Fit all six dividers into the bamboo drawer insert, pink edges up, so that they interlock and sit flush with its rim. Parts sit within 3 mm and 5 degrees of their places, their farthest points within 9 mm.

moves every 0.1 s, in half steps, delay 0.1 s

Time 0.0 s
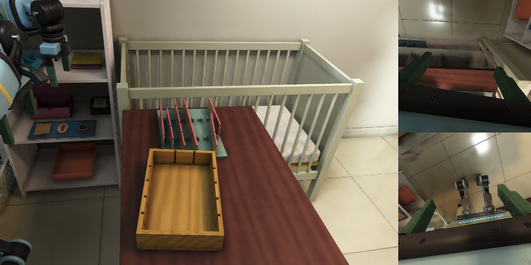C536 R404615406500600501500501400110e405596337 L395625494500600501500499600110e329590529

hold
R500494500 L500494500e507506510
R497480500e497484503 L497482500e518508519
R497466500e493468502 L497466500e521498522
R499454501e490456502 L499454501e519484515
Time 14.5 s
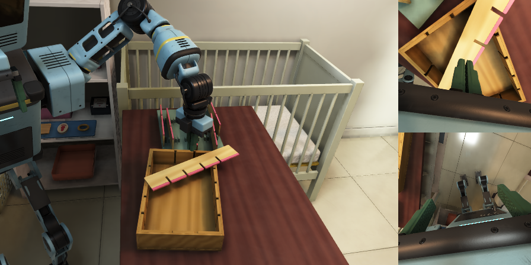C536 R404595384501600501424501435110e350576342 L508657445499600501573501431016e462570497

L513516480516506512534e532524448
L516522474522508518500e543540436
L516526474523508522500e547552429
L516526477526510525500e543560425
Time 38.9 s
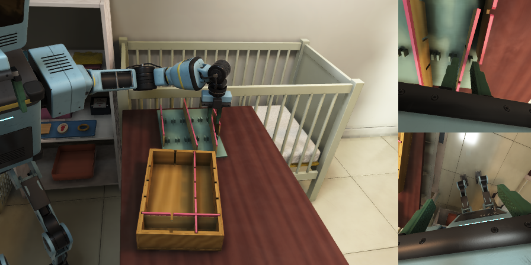C536 R404595384501600501424501435110e350576342 L530672510501600498600499506022e459640532

L500532500
L500534500
L500528500
L500518500
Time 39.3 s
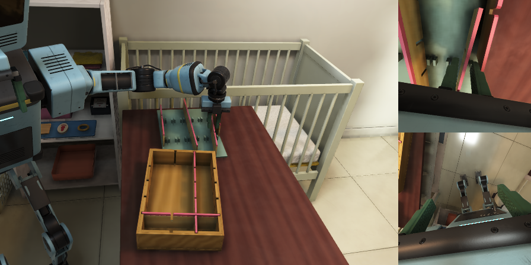C536 R404595384501600501424501435110e350576342 L530680511500600499600500506022e458643533

L500508500
hold
hold
L500500500501500499478
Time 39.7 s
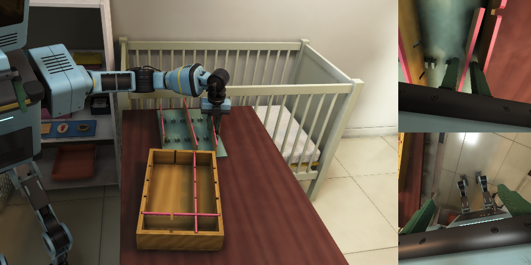C536 R404595384501600501424501435110e350576342 L530681511501600499600500506022e458643533

hold
hold
hold
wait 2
L501486499
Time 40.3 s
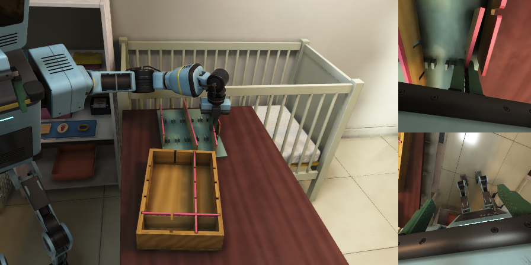C536 R404595384501600501424501435110e350576342 L530681511501600499600499506004e457643533

L501468499
L500440500
L500422500
L500420494500502500500
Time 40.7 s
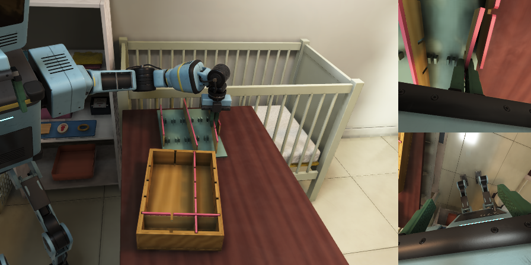C536 R404595384501600501424501435110e350576342 L530674511501600499600499506004e459641533

L497434486501508501500
L495456470501518501500
L490476455499526501500
L485490437499534501500
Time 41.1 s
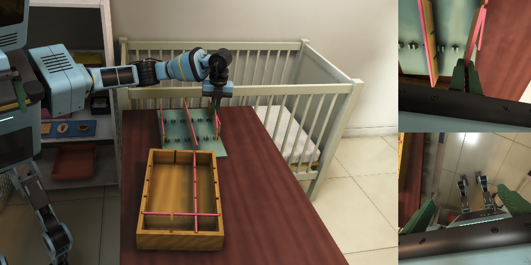C536 R404595384501600501424501435110e350576342 L529659506501600500600499496004e462634531

L483496421500538500500
L481498414500540500500
L480500410500538500500
L480500407497538500500
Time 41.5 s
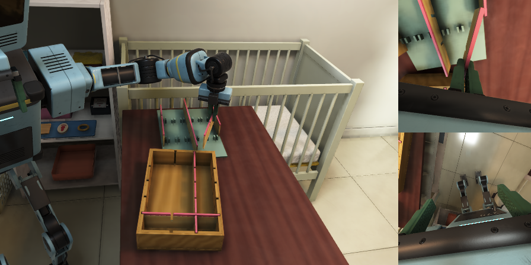C536 R404595384501600501424501435110e350576342 L526658489500600500595500468004e465628529

L480500407497540500500
L480500407499540501500
L480500407500538500500
L480500407499538499500
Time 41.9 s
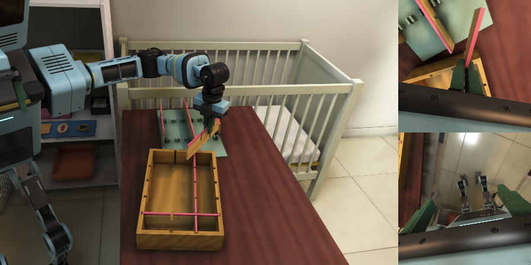C536 R404595384501600500424501435110e350576342 L521658469500600500581500442004e469615523

L481498409497538500500
L481498409499540501500e522448444
L481498406499540501500
L481500406497538500500
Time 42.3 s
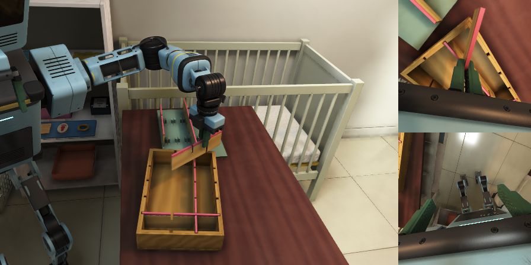C536 R404595384501600500424501435110e350576342 L517658452500600500564501423004e472606514

L481500406497538500500
L481502409499538499500
L481504409499538499500
L481506414499540501500
